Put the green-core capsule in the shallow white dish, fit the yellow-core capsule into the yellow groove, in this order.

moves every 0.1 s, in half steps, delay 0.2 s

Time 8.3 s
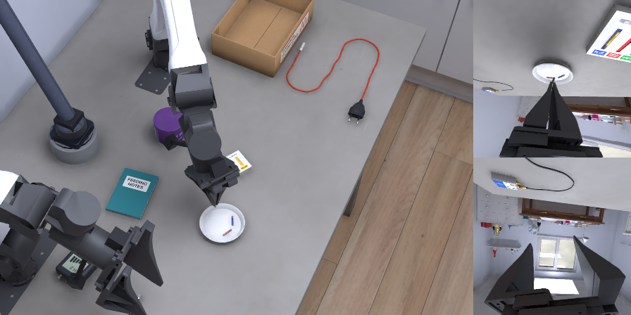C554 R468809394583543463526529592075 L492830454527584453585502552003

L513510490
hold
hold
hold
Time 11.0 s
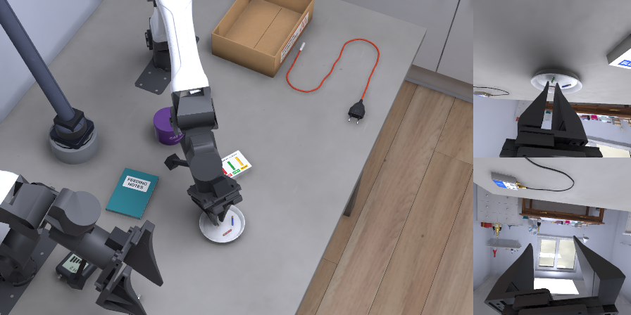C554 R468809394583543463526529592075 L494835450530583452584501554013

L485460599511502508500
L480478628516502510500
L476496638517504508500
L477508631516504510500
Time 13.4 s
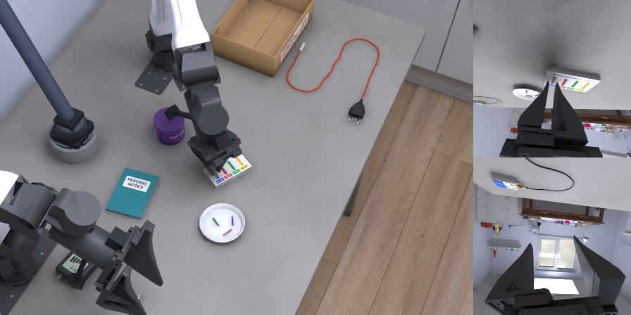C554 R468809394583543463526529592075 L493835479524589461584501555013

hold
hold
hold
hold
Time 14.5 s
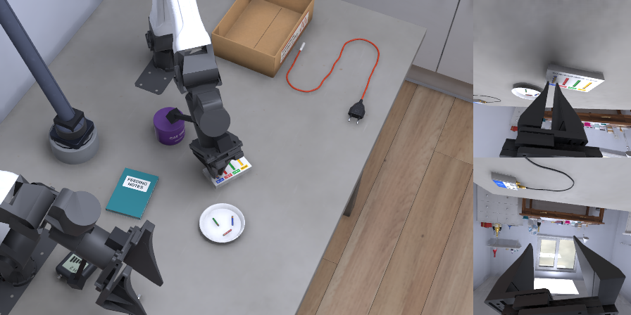C554 R468809394583543463526529592075 L493836477525588460584502555013

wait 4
L499494501
L497488503500502500500
L492488509500502503500
L486492514500504503500
L490502513
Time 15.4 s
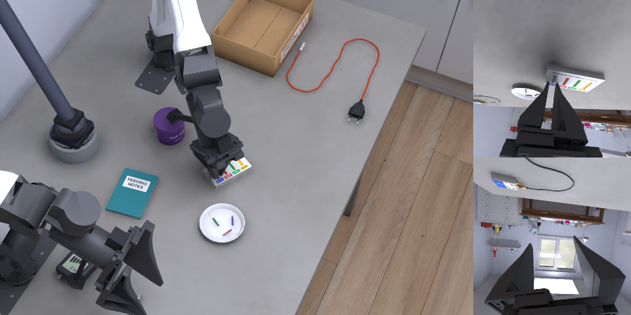C554 R468809394583543463526529592075 L493835477524588460584502555013

L495510509501502501500
L501512501501500501500
hold
L503506494
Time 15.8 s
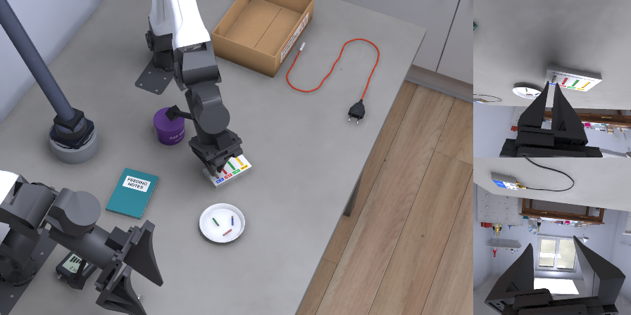C554 R468809394583543463526529592075 L492835479524588460584502554013

hold
hold
hold
hold
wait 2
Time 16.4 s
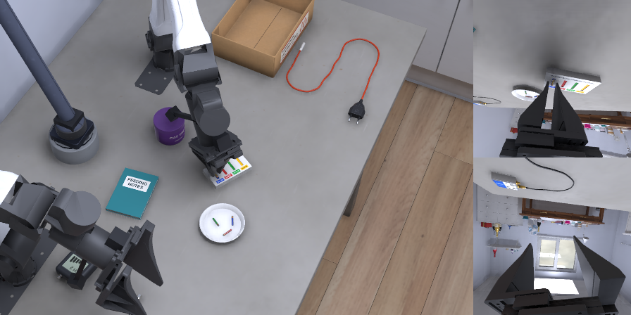C554 R468809394583543463526529592075 L493836479523589460584502554013

L501500496497500500497
hold
L501500496497500500497
hold
L501500496497502500497
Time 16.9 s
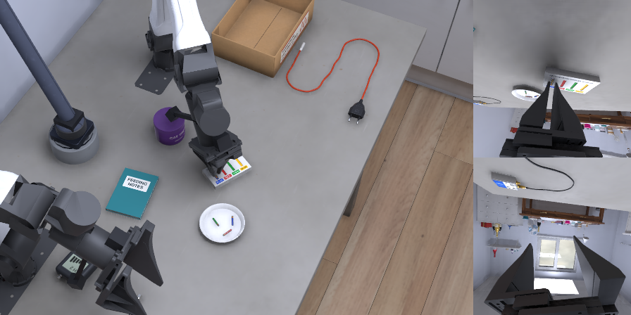C554 R468809394583543463526529592075 L493836479524589460584502555004

hold
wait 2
L501482501500502500500
L507468510500502500507
L522462526
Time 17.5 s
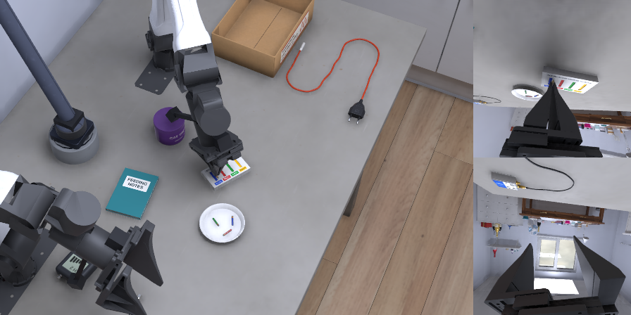C554 R468809394583543463526529592075 L493836479524588460584502554002

L536470546
L545488554503502500500
L548502551503504500500
L536514537
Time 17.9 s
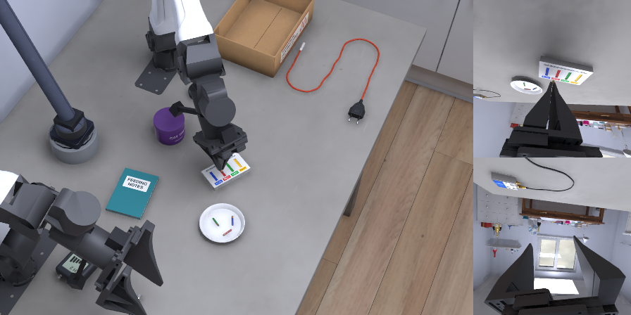C554 R468809394583543463526529592075 L498830482525587458583503556003

L524520521
L514518505500508500500
L508512494
L505508491497504500500
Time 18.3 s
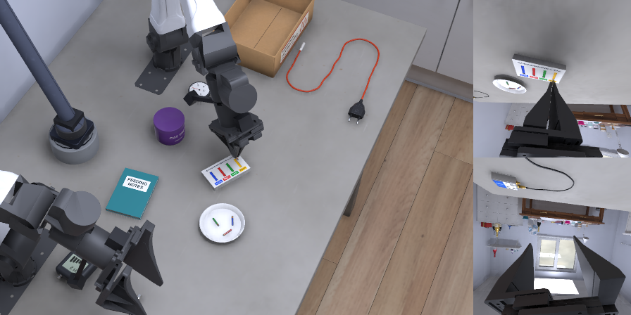C554 R468809394583543463526529592075 L503832488525588461583502556003

hold
hold
hold
hold
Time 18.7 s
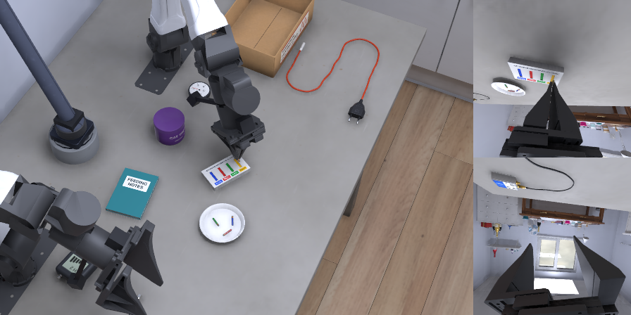C554 R468809394583543463526529592075 L504834487524588460583502555003

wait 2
L498506493
L498512490499504499500
L500514489
L501512490
L503506489
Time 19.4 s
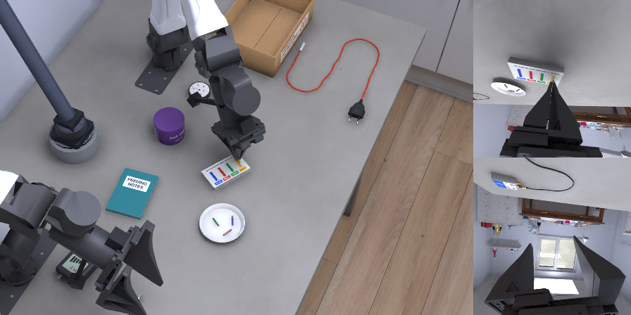C554 R468809394583543463526529592075 L503835487524589460584502555003

L504504490
hold
hold
hold
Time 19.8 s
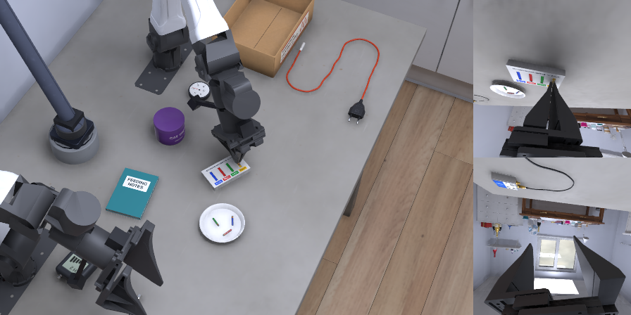C554 R468809394583543463526529592075 L503836486524588460584502554003

hold
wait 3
L501500496497502500510
hold
hold
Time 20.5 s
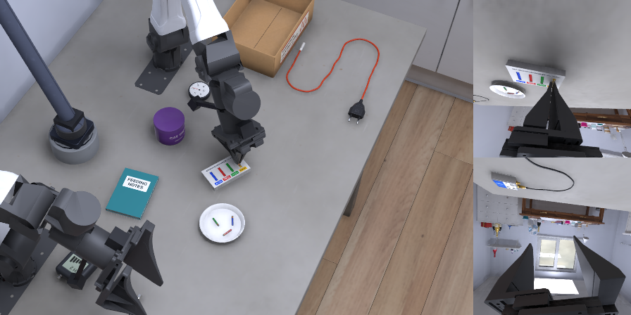C554 R468809394583543463526529592075 L504836486524588460584502554013

hold
L498490496500502500500
L497470500
L493448507500502500510
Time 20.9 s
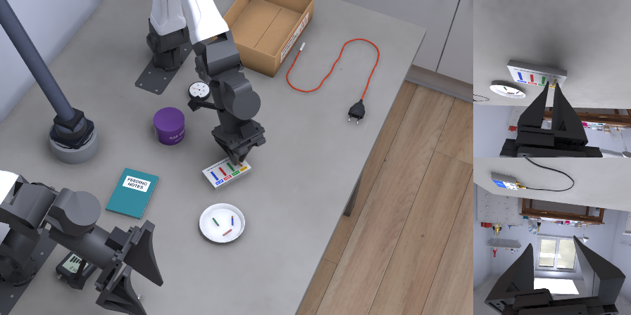C554 R468809394583543463526529592075 L504836486524588459584502554013

L485428524501502499500
L471424547506500500520
L456432566509498503500
L449448576510496504508
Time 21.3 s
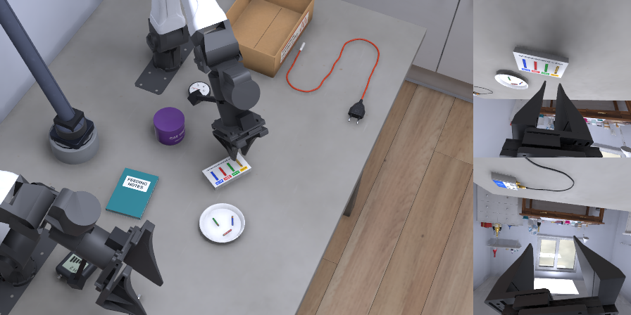C554 R468809394583543463526529592075 L503826486526586456584502553037

L452464576
L463482564
L476494546
hold
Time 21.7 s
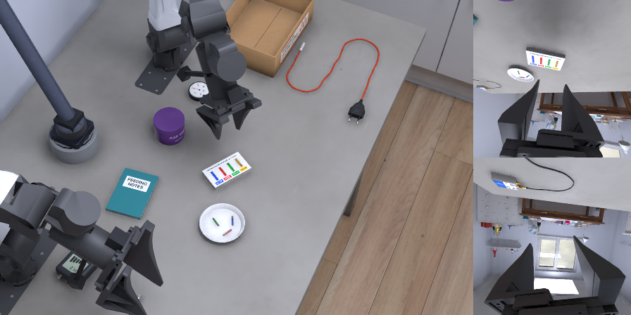C554 R468809394583543463526529592075 L497818494526586457584502554045

hold
hold
hold
hold
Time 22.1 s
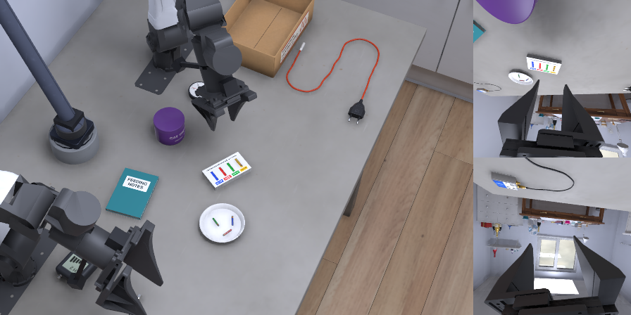C554 R468809394583543463526529592075 L496818497525588459584502554045

hold
hold
hold
hold
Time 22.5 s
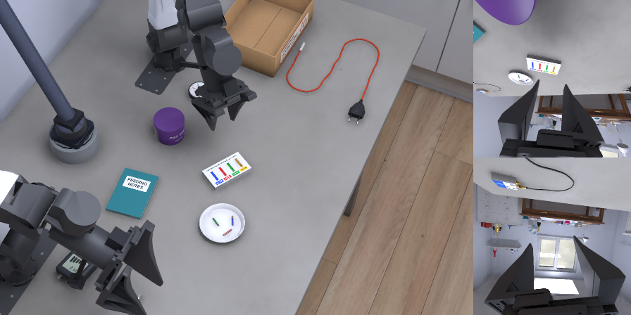C554 R468809394583543463526529592075 L496818497525588459584502554045

hold
hold
hold
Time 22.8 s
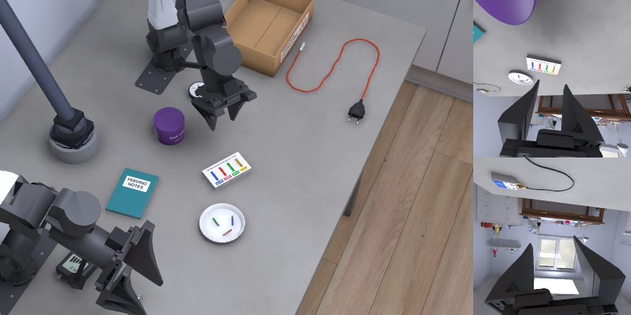C554 R468809394583543463526529592075 L496818497525588459584502554045

hold
hold
hold
hold
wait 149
done
